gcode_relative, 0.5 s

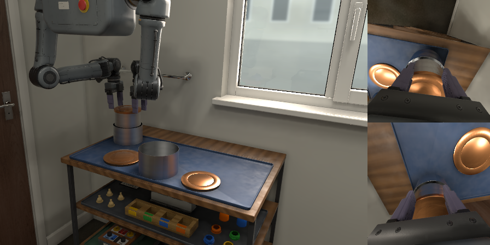R 328 36 188, 0 0 -100, -100 -1 0, 63. L 325 188 189, 1 -6 -100, 100 3 1, 63. Base. Camera -856 -854 576, 84 45 -29, 48 -88 3

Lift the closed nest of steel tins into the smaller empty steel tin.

T1 G91 G1 X-0.1 Y0.7 Z-59.7 A0.0 B0.0 C0.0 S61.8
T2 G91 G1 X-0.4 Y0.7 Z-60.8 A0.0 B0.0 C0.0 S61.8
